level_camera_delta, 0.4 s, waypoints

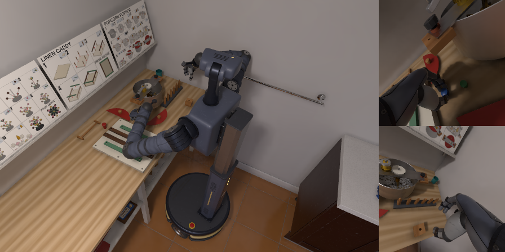R 59 967 1307, 0 100 -1, -43 0 90, 45, tips 15 17 124, 24 77 125, 6 77 125, -10 40 66, -21 39 59. L -276 1224 1111, 0 100 0, 84 0 -54, 14, tips 15 -32 124, 25 -61 125, 7 -61 125, -9 -40 59, -21 -40 54. Base. Camera 2090, 5 75 66, 100 -7 0

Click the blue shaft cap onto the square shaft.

R500500500500500500501t500500500i500500500m500500500r500500500l500500500 L500450504500501500486t502483495i498509497m500508497r499498497l500499498 B500500500
